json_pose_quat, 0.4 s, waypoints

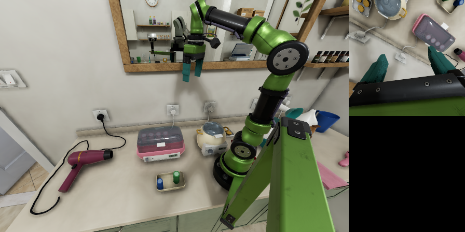R 287 -54 1229, 4 -2 -100, 4 100 -2, 90. Camera 33 428 1366, 49 -67 -55, -81 -59 0
{"arm": {"position": [0.287, -0.054, 1.229], "rotation": [0.019, 0.018, 1.000, -0.009], "gripper": 0.090}}

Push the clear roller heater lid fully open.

{"arm": {"position": [0.281, 0.015, 1.169], "rotation": [0.108, 0.109, 0.987, -0.044], "gripper": 0.021}}
